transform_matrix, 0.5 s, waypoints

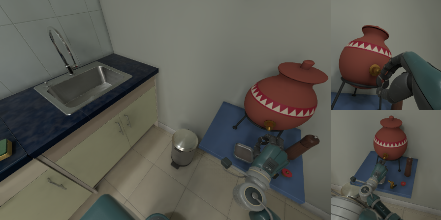R 549 -122 157, 91 6 -41, 40 -34 85, 29, tips 16 23 125, 24 67 126, 6 67 125, -10 42 57, -22 42 52. Base. Camera 119 43 598, 58 40 -71, 57 -82 0
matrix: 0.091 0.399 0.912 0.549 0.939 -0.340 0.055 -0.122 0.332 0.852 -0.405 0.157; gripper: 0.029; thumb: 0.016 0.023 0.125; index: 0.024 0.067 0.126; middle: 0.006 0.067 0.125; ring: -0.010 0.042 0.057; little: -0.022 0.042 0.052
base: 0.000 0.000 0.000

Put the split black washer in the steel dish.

matrix: 0.135 0.708 0.693 0.536 0.965 -0.254 0.072 -0.113 0.227 0.659 -0.717 0.124; gripper: 0.014; thumb: 0.017 0.032 0.123; index: 0.023 0.062 0.124; middle: 0.006 0.064 0.124; ring: -0.011 0.042 0.057; little: -0.022 0.041 0.051
